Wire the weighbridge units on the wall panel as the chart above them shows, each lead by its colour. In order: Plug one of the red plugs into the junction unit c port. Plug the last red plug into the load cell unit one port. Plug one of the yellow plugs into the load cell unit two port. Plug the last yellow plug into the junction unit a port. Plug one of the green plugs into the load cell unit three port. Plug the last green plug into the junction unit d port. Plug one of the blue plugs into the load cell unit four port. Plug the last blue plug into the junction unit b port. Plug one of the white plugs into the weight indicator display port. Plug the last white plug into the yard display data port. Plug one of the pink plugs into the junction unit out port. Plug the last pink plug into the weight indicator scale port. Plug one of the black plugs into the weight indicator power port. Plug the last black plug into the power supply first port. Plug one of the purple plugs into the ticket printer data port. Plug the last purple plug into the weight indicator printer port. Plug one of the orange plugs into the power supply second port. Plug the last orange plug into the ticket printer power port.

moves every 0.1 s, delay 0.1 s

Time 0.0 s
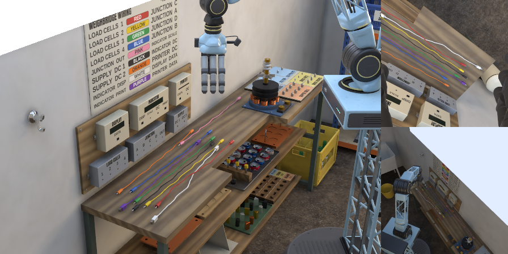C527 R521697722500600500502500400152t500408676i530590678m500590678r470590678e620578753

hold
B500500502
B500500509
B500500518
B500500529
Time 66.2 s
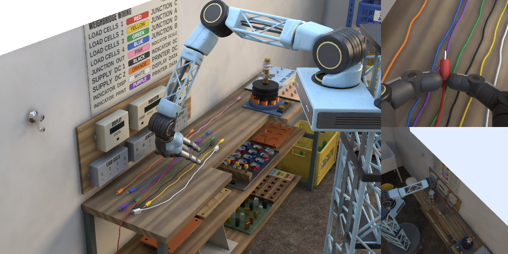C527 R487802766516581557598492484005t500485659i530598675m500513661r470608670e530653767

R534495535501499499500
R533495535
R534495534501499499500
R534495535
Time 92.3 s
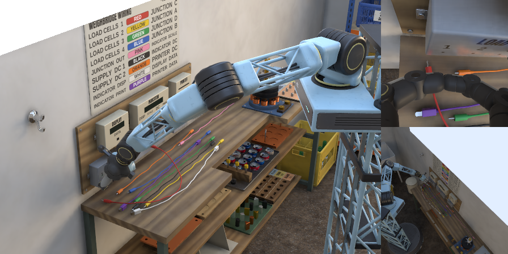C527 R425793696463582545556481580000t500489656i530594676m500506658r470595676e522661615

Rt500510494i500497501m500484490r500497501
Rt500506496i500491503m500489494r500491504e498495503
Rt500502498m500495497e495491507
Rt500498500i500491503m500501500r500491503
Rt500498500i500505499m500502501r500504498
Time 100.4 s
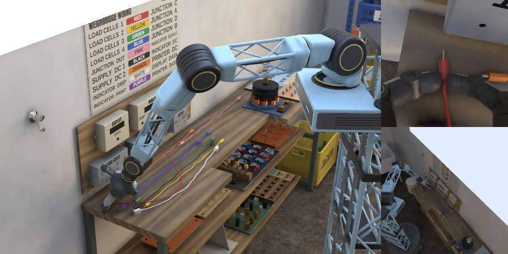C527 R423815694455583532544490589005t500484658i530617663m500512660r470626655e507658644

Ri500493505
Rt500508496i500493505m500489494r500493506
Ri500494504m500488493
hold
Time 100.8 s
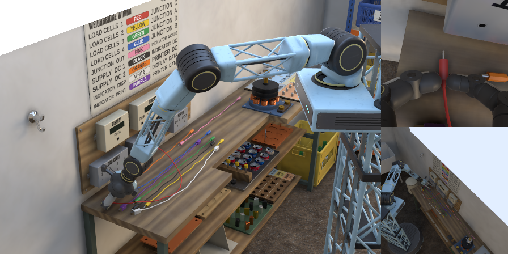C527 R423815694455583532544490589005t500484658i530610668m500512660r470626655e507658644

Rt500509495i500496502m500486492
R503500498i500498501
R508492495t500510494i500500499m500485491
R513482492i500502499m500484491r500493506
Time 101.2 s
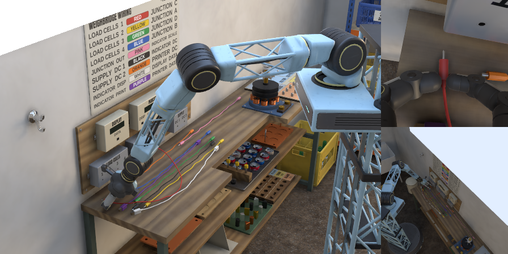C527 R424814694455583532544490589005t500484658i530606670m500512660r470624657e507658644

R515474490499502501500t500511493m500484490r500493506
R517472491501503499500i500501500m500483490r500493505
R516475492503505498500t500512493i500498501m500482489r500492506
R515477493504506498500r500492505
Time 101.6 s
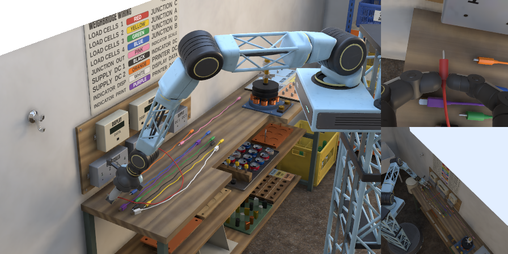C527 R430804690456583533546490588005t500484658i530608669m500512660r470615664e509647641

R515478494504507498500t500513492m500481488r500494504
R507479500505507498500m500480488r500494504
R495483506505507498500m500479487
R485490509504506499500t500514491
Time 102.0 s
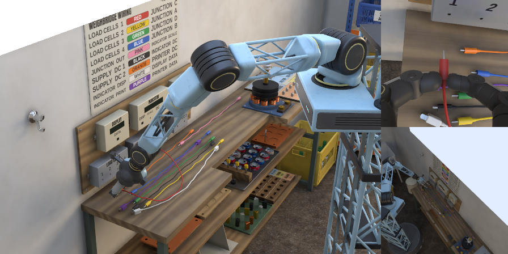C527 R435796689461583541553484583005t500484659i530606670m500512660r470608669e519648620

R481498511
R486502509t500515490i500498501m500478485r500498501
R493502506501500500500i500496502r500496502
Rt500512493i500493504m500482489r500492504
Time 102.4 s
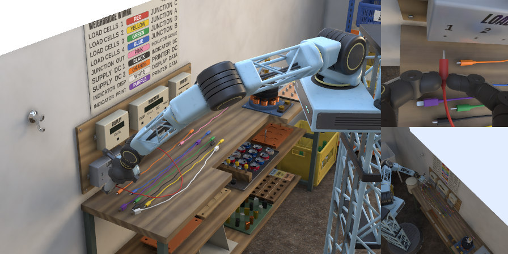C527 R429795693464582544557482580005t500484659i530605671m500512660r470605671e523660613

Rt500511493i500493504m500483490r500492504
Ri500493504r500493504
hold
R498499501
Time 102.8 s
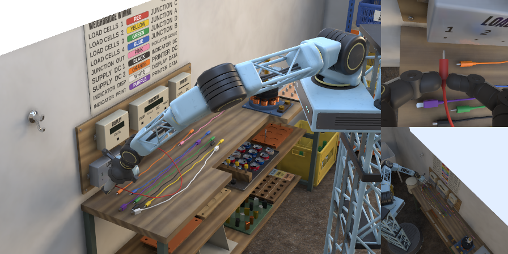C527 R429795693464582545557481580005t500484659i530597675m500512660r470597675e524661612

R497498502
R496497503
R496497503e500503500
R496497502
